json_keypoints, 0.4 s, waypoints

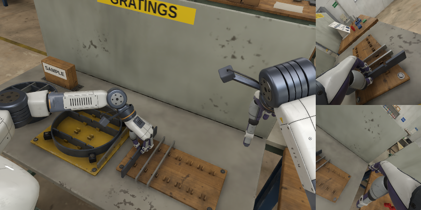R 557 -285 335, 0 0 -100, 100 0 0, 96, tips 15 -12 123, 21 106 124, 4 106 125, -13 107 122, -28 104 102. L 580 39 34, -1 -5 -100, 0 100 -5, 1, tips 15 -38 124, 23 -54 125, 5 -54 125, -9 -40 61, -21 -40 55. Camera 56 -243 734, 71 31 -63, 45 -89 7
{"right": {"points": [557.3, -284.5, 455.5, 499.1, -284.5, 335.6, 615.1, -284.5, 335.4], "thumb": [14.9, -12.0, 123.1], "index": [21.1, 105.6, 124.2], "middle": [3.9, 106.3, 125.3], "ring": [-12.6, 106.7, 121.6], "little": [-28.1, 104.4, 102.2]}, "left": {"points": [580.5, 45.0, 153.8, 579.6, 49.1, 33.4, 579.7, 28.4, 34.5], "thumb": [14.7, -38.1, 123.8], "index": [23.0, -53.7, 125.3], "middle": [5.3, -53.9, 125.2], "ring": [-9.5, -40.2, 60.5], "little": [-20.7, -39.6, 55.0]}}

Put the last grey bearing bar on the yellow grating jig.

{"right": {"points": [556.1, -284.5, 456.0, 498.0, -284.6, 336.1, 614.0, -284.5, 336.0]}, "left": {"points": [578.2, 54.6, 217.6, 577.6, 57.2, 97.2, 579.6, 37.4, 98.5], "thumb": [17.3, -57.8, 116.0], "index": [20.7, -42.2, 120.5], "middle": [4.9, -43.5, 120.0], "ring": [-9.5, -41.3, 56.7], "little": [-21.0, -40.7, 52.5]}}
